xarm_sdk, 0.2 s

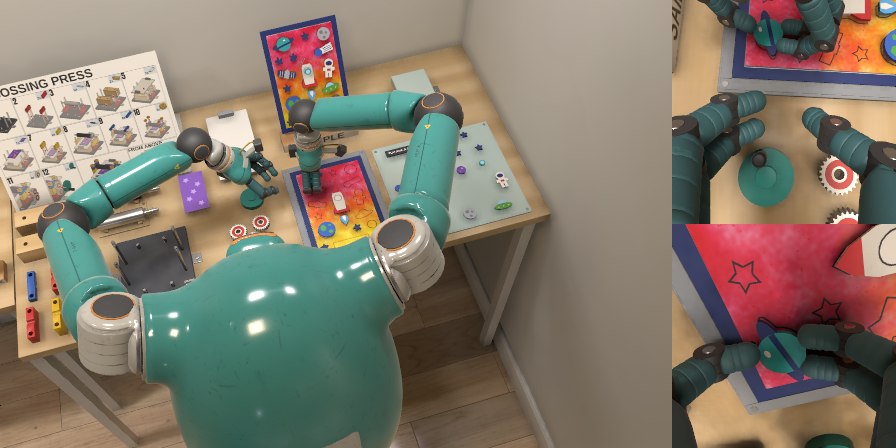R 486 -169 7, 1 0 -100, -97 25 -1, 25, tips 0 -24 130, 12 17 130, -12 18 130. L 467 -69 68, 1 -58 -81, -100 -1 -1, 26, tips 0 22 145, 12 -21 146, -12 -22 147. Base. Camera -483 -23 1381, 52 -10 -85, -26 -96 -4
right.set_servo_cartesian([485.8, -168.9, 7.2, -179.6, 0.1, -104.5])
right.set_gripper_position(167)
right.move_thumb(0.0, -24.2, 129.5)
right.move_index(11.5, 16.7, 130.3)
right.move_middle(-11.5, 18.5, 130.3)
left.set_servo_cartesian([466.7, -68.5, 67.8, -179.6, -35.5, -89.6])
left.set_gripper_position(177)
left.move_thumb(0.0, 22.1, 145.3)
left.move_index(11.5, -20.7, 146.4)
left.move_middle(-11.5, -21.7, 146.7)
base.move(0.0, 0.0, 0.0)

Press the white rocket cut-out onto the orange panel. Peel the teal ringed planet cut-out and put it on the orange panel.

right.set_servo_cartesian([485.7, -169.0, 7.3, -179.6, 0.1, -104.5])
right.set_gripper_position(64)
right.move_thumb(0.0, -21.6, 128.4)
right.move_index(11.5, 14.7, 129.7)
right.move_middle(-11.5, 17.0, 129.8)
left.set_servo_cartesian([466.5, -68.5, 67.7, -179.6, -35.5, -89.6])
left.set_gripper_position(178)
left.move_thumb(0.0, 22.3, 145.1)
left.move_index(11.5, -21.4, 146.3)
left.move_middle(-11.5, -21.9, 146.9)
base.move(0.2, -0.1, 0.0)
